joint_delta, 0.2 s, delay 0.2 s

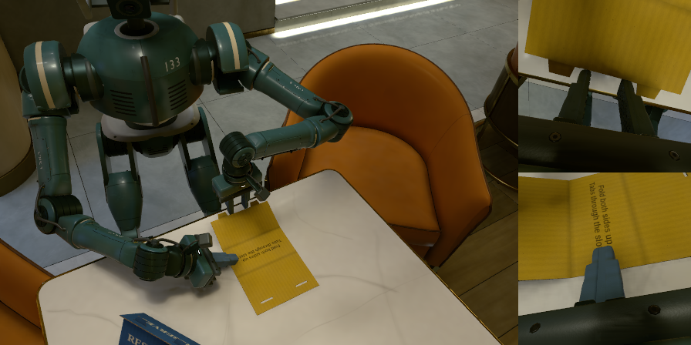R joints 46 8 -45 75 -96 72 -60, 481 102 766, -13 82 -55, 99 17 2, 0. L joints 67 44 -71 124 -99 104 88, 348 155 787, -6 3 -100, 20 -98 -4, 30. Torso joints 250. Base. Camera 963 -33 1578, -65 25 -72, 32 95 5

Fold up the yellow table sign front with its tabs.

R499498493490492502500501 L582505499411556485401501 B500500500
